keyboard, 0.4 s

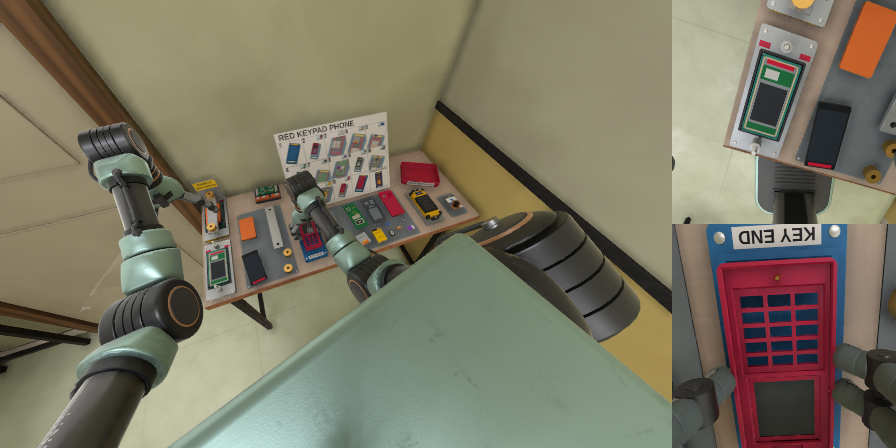R -96 684 435, 0 100 0, -94 0 -34, 56, tips 0 -37 145, 12 36 146, -12 36 146. L -399 490 346, 0 100 0, 82 0 57, 126, tips 0 75 145, 12 -74 147, -12 -74 147. Base. Head -35 55. Camera 735, 0 82 57, 100 0 0

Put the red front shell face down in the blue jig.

R> a1 f3 x15
